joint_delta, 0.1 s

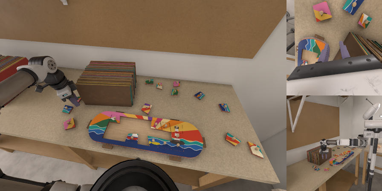R joints -80 105 95 96 69 80 -123, 700 255 125, 4 -12 -99, 94 35 0, 32. Torso joints 684. Base. Head -10 47. Camera 248 -14 596, 67 -12 -73, -17 -98 0

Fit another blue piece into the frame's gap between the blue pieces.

R538492535381501473370500 B500500500 E501500
